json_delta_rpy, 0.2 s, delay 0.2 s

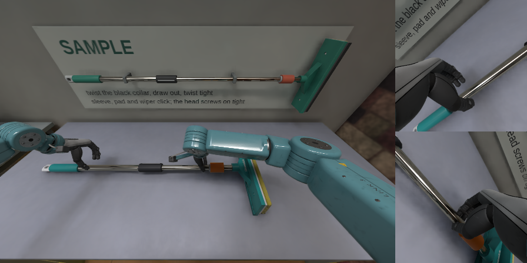R 485 -24 54, -24 -22 -95, 97 -2 -24, 13, tips 16 34 123, 21 62 124, 5 63 124. L 492 437 83, -17 -9 -98, -99 1 17, 43, tips 16 -17 125, 21 -75 126, 4 -75 125. Base. Head 0 41. Camera 167 0 532, 75 0 -66, 0 -100 0

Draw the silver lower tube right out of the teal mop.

{"right": {"grip": 0.00}, "left": {"position": {"x": -1.7, "y": 17.4, "z": -3.1}, "rotation": {"roll": 0.5, "pitch": -1.4, "yaw": -0.1}, "grip": 0.41, "thumb": {"thumb_x": -0.8, "thumb_y": 7.3, "thumb_z": 2.3}, "index": {"index_x": 0.0, "index_y": -7.0, "index_z": 1.8}, "middle": {"middle_x": 0.0, "middle_y": -1.9, "middle_z": 1.4}}}
